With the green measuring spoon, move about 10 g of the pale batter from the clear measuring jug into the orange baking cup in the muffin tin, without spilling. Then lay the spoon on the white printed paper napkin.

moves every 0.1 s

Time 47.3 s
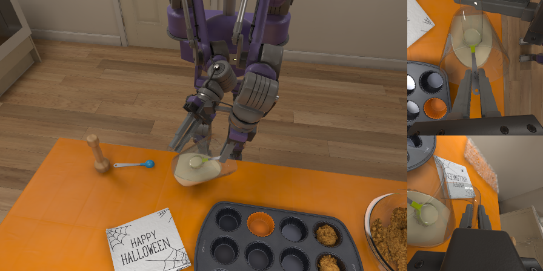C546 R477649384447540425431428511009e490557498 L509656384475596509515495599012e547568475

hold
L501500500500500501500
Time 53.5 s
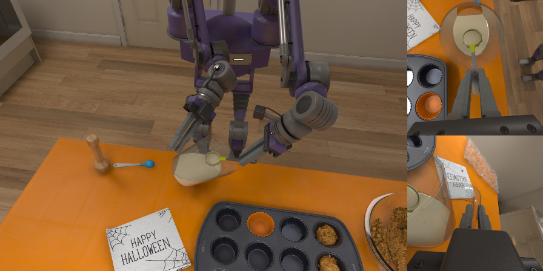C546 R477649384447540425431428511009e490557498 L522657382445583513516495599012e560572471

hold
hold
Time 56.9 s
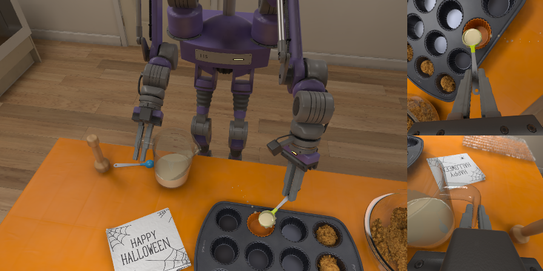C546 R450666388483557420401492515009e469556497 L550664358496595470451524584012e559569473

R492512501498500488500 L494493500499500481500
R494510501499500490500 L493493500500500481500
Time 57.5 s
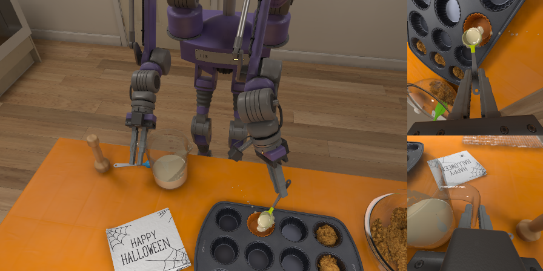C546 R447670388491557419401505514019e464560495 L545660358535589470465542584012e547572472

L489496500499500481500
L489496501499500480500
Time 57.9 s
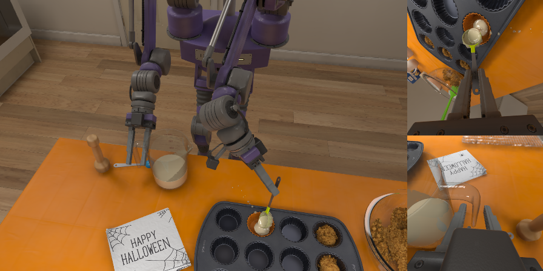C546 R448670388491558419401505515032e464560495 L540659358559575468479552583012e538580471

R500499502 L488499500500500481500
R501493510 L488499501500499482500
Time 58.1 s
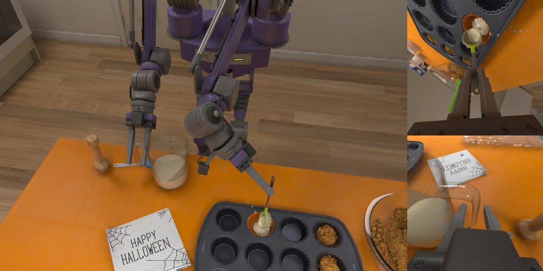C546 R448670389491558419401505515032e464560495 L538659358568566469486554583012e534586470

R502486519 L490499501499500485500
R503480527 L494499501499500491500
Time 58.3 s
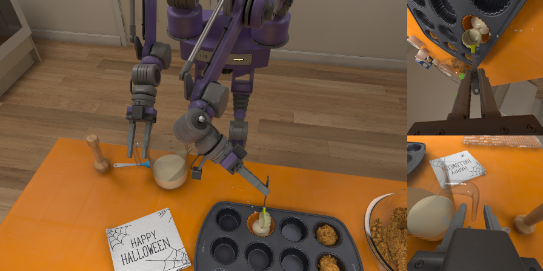C546 R448666393491558419401505515032e464556498 L536659358574559468492555583012e531592469

R503476531
R501472533
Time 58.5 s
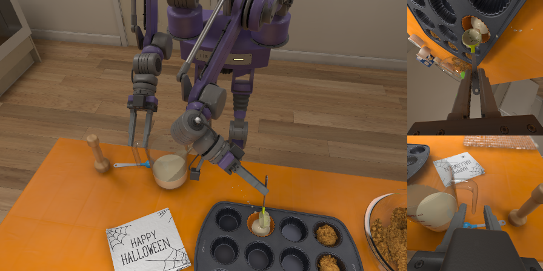C546 R448661400491558419401505515032e465551503 L535659358575558468492556583012e530594469

R498469534
R496466534
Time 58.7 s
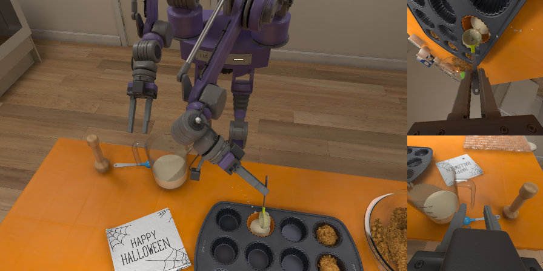C546 R448654408491558419401505515032e466545511 L536659358575558468492555583012e530594469

R495466533
R496471528
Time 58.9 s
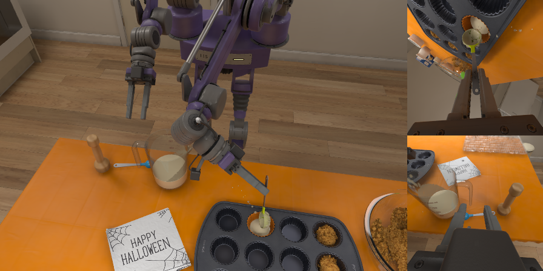C546 R447647415491558419401505515032e467539521 L536659358575558468492555583012e530594469

R496479520
R497489510
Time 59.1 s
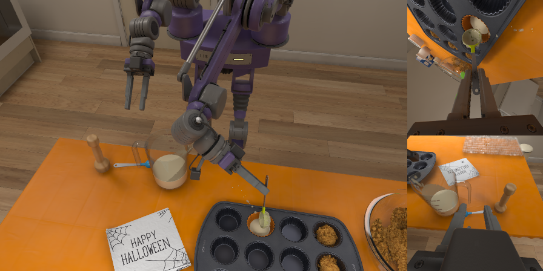C546 R446643419491558419401505515032e469536528 L536659358575558468492556583012e530594469

hold
hold
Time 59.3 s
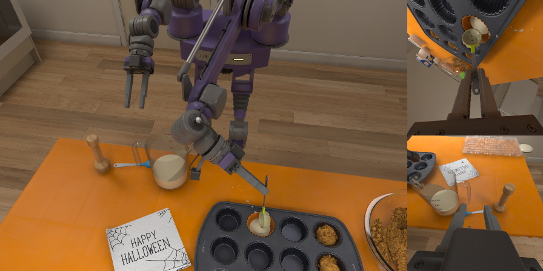C546 R446643419491558419401505515032e469535530 L536659358575558468492555583012e530594469

hold
hold
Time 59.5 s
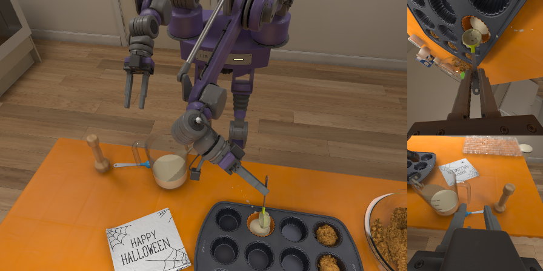C546 R446643419491558419401505515032e469535530 L536659358575558468492555583012e530594469

hold
hold
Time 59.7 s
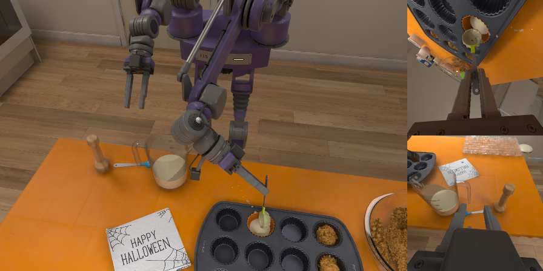C546 R446643419491558419401505515032e469535530 L536659358575558468492555583012e530594469

hold
hold
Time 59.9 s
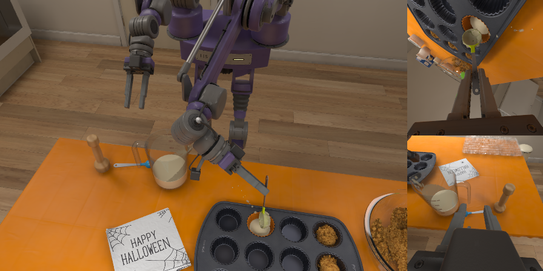C546 R446643419491558419401505515032e469535529 L536659358575558468492555583012e530594469

hold
hold
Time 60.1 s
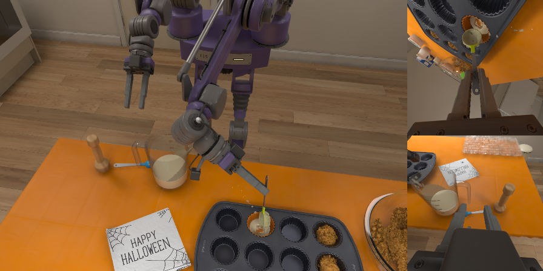C546 R446643419491558419401505515032e469535529 L536659358575558468492555583012e530594469

hold
L506498499501500508500
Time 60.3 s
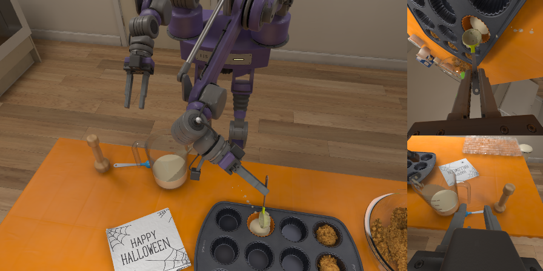C546 R446643419491558419401505515032e469535529 L536659358574559468492555583012e530594469

L512495499501500517500
L517493499501500523500
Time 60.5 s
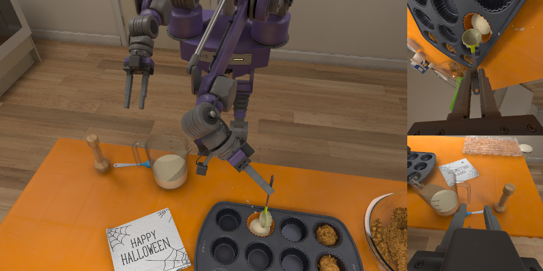C546 R446643418491558419401505515032e469535529 L539657358565569469483553583012e533588469

R501500501 L516493500501500525500
L514495499501500526500
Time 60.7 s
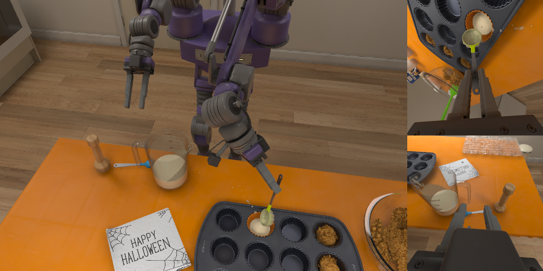C546 R446643419491558419401505515032e469535529 L542656358551580470474548584012e539579471

L511496498501500525500
L502498497501499524500
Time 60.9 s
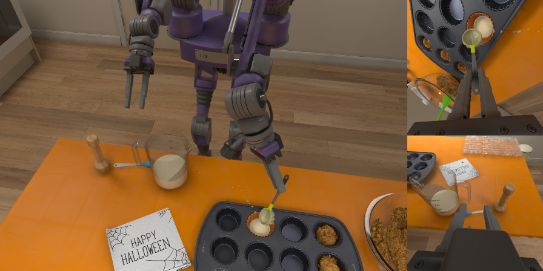C546 R446643419491558419401505515032e469535529 L544655358536588470465542584012e545573473

L490501495501497524500
L474505492502495523500
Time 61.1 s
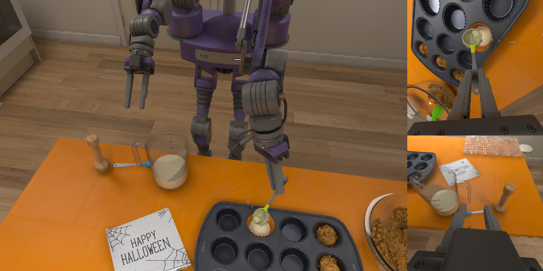C546 R446643419491558419401505515032e469535529 L541656356521594472456535583012e548571473

L461508490502494522500
L455509489502494521500
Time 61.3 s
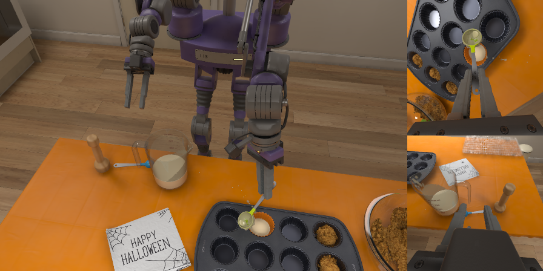C546 R446643419491558419401505515032e469535530 L532658354507596474447526581012e548575471

L453509489502494522500
L452510490502493522500
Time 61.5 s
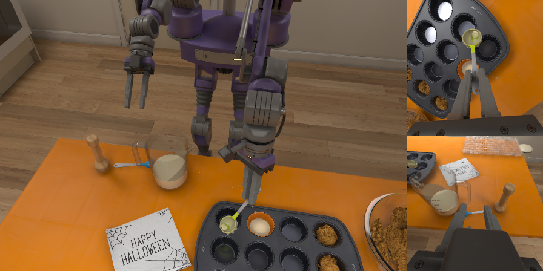C546 R446643419491558419401505515032e469535529 L522659352493597475440516579012e547580468

L452510490501493522500
L450512490499494521500
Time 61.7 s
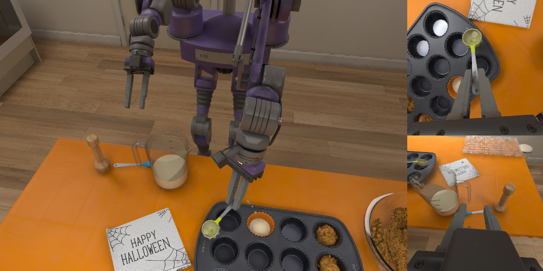C546 R446643419491558419401505515032e469535530 L512662349479595475435506575012e547586466

L450513490497495520500
L449516491494495517500
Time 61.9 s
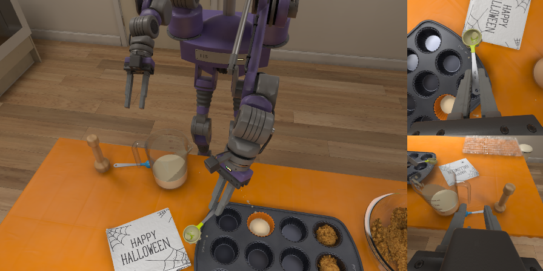C546 R446643419491558419401505515032e469535530 L501665347467590471432498573012e545590465

L450518490492495515500
L450518490490495514500
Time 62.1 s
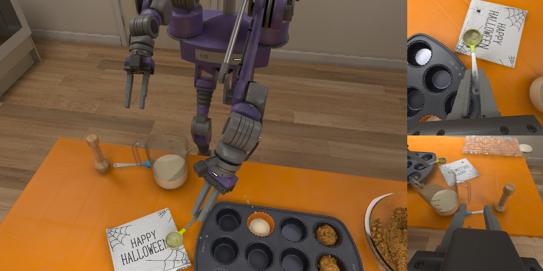C546 R446643419491558419401505515032e469535529 L490669345459584464429496570012e543592465

L452519490489496513500
L456520491489496511500
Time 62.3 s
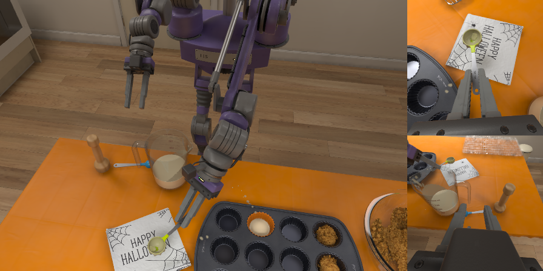C546 R446643419491558419401505515032e469535529 L480673343453577456427495569012e540595465

L461521492490497509500
L473520493494498506500
